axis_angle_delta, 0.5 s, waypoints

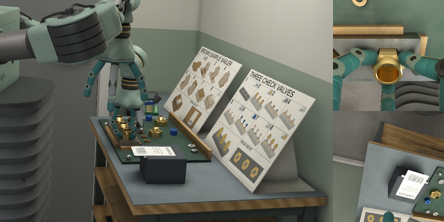R 403 -135 256, 0 0 -100, 0 100 0, 142, tips 0 -82 147, 71 41 147, -71 41 147. L 422 252 50, 0 0 -100, 71 -71 0, 29, tips 0 22 145, 20 -12 146, -20 -12 146. Base. Camera 502 -1451 572, 2 97 -25, 100 0 7

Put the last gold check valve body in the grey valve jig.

right position: 0.0 0.0 0.0
left position: 0.0 0.0 0.4; rotation: -0.80 0.60 -0.05 0.1; gripper: 3.6; thumb: 0.0 0.4 0.1; index: 0.2 -0.1 0.0; middle: -0.3 -0.2 0.1
base: 0.0 0.0 0.0
